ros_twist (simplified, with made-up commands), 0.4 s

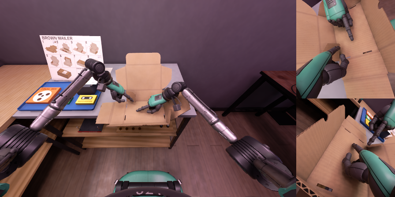R 471 -37 782, 0 2 -100, 5 100 2, 0, tips 36 83 86, 28 145 95, 5 35 71, -9 33 67, -19 34 62. L 491 183 855, -13 36 -93, -34 86 38, 0, tips 37 -83 86, 28 -141 100, 6 -35 72, -9 -33 67, -20 -34 62. Base. Head 0 41. Camera 140 -1 1285, 66 0 -75, 0 -100 0

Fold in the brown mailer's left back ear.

right_twist: {linear: {x: 0.000, y: 0.000, z: 0.000}, angular: {x: 0.00, y: 0.00, z: 0.00}}
right_gripper: {position: 0.000}
right_thumb: {thumb_x: 0.004, thumb_y: 0.000, thumb_z: 0.000}
right_index: {index_x: -0.009, index_y: 0.013, index_z: -0.015}
right_middle: {middle_x: 0.003, middle_y: 0.004, middle_z: 0.006}
right_ring: {ring_x: 0.000, ring_y: 0.000, ring_z: 0.000}
right_little: {little_x: 0.000, little_y: 0.000, little_z: 0.000}
left_twist: {linear: {x: -0.117, y: 0.123, z: 0.020}, angular: {x: -0.12, y: -0.05, z: -0.11}}
left_gripper: {position: 0.000}
left_thumb: {thumb_x: 0.000, thumb_y: 0.000, thumb_z: 0.000}
left_index: {index_x: -0.003, index_y: -0.012, index_z: -0.013}
left_middle: {middle_x: 0.000, middle_y: 0.000, middle_z: 0.000}
left_ring: {ring_x: 0.000, ring_y: 0.000, ring_z: 0.000}
left_little: {little_x: 0.000, little_y: 0.000, little_z: 0.000}
cmd_vel: {linear: {x: 0.000, y: 0.000}, angular: {z: 0.000}}
head: {pan: 0.00, tilt: 0.00}
